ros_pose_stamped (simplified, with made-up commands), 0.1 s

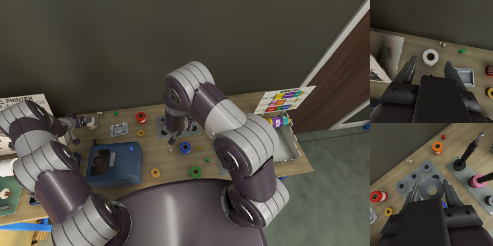R 471 -99 190, 57 -33 -75, -49 -87 1, 57. L 603 439 121, 66 0 -75, 0 -100 0, 71. Base. Camera 12 -9 906, 52 -9 -85, -16 -99 0
right_pose: {position: {x: 0.4705, y: -0.0986, z: 0.1901}, orientation: {x: 0.906, y: -0.237, z: 0.337, w: 0.094}}
right_gripper: {position: 0.0573}
left_pose: {position: {x: 0.6033, y: 0.4386, z: 0.1213}, orientation: {x: -0.935, y: 0.002, z: -0.354, w: 0.000}}
left_gripper: {position: 0.0708}
base: {forward: 0.0000, left: 0.0000, turn_left: 0.000}

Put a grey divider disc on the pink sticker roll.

right_pose: {position: {x: 0.4515, y: -0.1417, z: 0.2142}, orientation: {x: 0.897, y: -0.267, z: 0.334, w: 0.108}}
right_gripper: {position: 0.0524}
left_pose: {position: {x: 0.6033, y: 0.4386, z: 0.1214}, orientation: {x: -0.935, y: 0.002, z: -0.354, w: 0.001}}
